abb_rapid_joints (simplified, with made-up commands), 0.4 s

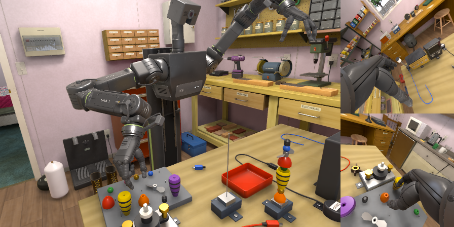R joints -43 78 38 114 41 -75 100, 431 -533 86, 26 9 -96, 30 -95 0, 25, tips 13 13 104, 13 65 105, 5 36 62, -8 34 56, -18 33 50. L joints 149 27 -125 85 113 -69 47, 553 133 426, 0 0 -100, -100 0 0, 81, tips 13 10 103, 18 -89 104, 3 -90 105, -11 -90 102, -24 -88 86. Torso joints 699. Base. Camera 852 -763 419, -72 62 -31, 66 75 -5
T_ROB_R: MoveAbsJ [-43.1,78.1,37.6,114.3,41.5,-75.1,100.4], v10, fine, tool0;
T_ROB_R: g_MoveTo 25.4;
T_ROB_R: Set_thumb [12.6,12.9,104.4];
T_ROB_R: Set_index [12.9,65.4,105.5];
T_ROB_R: Set_middle [5.2,36.5,62.4];
T_ROB_R: Set_ring [-8.4,33.5,55.7];
T_ROB_R: Set_little [-18.0,32.7,50.3];
T_ROB_L: MoveAbsJ [148.9,27.2,-125.1,84.5,113.2,-68.9,46.9], v10, fine, tool0;
T_ROB_L: g_MoveTo 80.6;
T_ROB_L: Set_thumb [12.7,10.4,103.3];
T_ROB_L: Set_index [17.7,-89.0,104.3];
T_ROB_L: Set_middle [3.3,-89.5,105.2];
T_ROB_L: Set_ring [-10.5,-90.1,102.1];
T_ROB_L: Set_little [-23.6,-87.9,85.7];
Set_torso [698.6];
Set_base [0.0,0.0,0.0];

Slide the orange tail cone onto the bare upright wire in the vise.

T_ROB_R: MoveAbsJ [-44.7,86.1,26.5,110.2,38.5,-65.9,112.1], v150, fine, tool0;
T_ROB_R: Set_thumb [12.7,12.6,104.5];
T_ROB_R: Set_index [12.8,65.6,105.5];
T_ROB_R: Set_middle [5.2,36.5,62.7];
T_ROB_R: Set_ring [-7.8,33.6,55.3];
T_ROB_R: Set_little [-17.7,32.8,50.7];
Set_base [-0.1,-0.1,0.0];
